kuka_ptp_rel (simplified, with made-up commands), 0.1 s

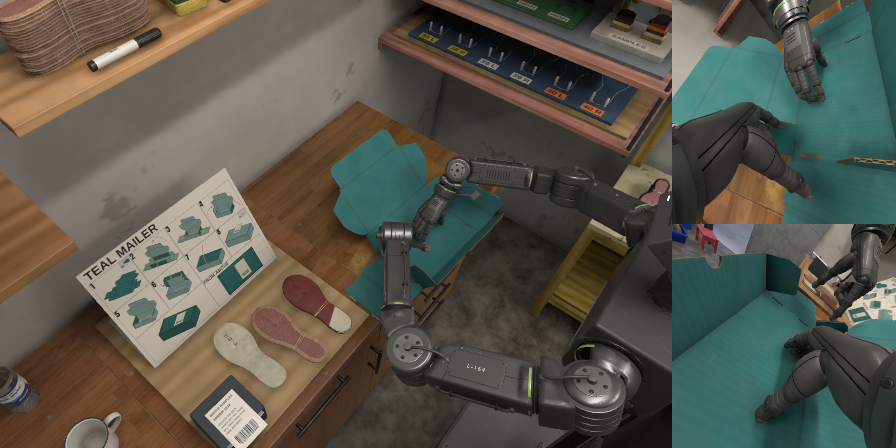R joints 58 34 -64 64 102 -70 -66, 562 -153 923, -7 5 -100, 10 99 5, 81, tips 13 -10 103, 18 89 104, 3 88 105, -11 90 102, -24 88 86. L joints 70 23 -77 79 72 -57 -1, 586 8 985, -3 3 -100, -59 81 4, 58, tips 13 11 103, 13 -83 105, 5 -37 62, -8 -34 55, -18 -33 50. Torso joints 802. Base. Camera 221 696 2082, 39 -47 -79, -76 -65 1

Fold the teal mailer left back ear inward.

R: PTP_REL {A1 -0.03, A2 0.48, A3 -0.02, A4 1.19, A5 -0.11, A6 0.10, A7 0.79}
R: GRIP(69.1)
L: PTP_REL {A1 -0.36, A2 2.69, A3 1.24, A4 2.34, A5 2.40, A6 -0.32, A7 -2.39}
L: GRIP(59.7)
L: SET_index({index_x 0.0, index_y -2.0, index_z -0.8})
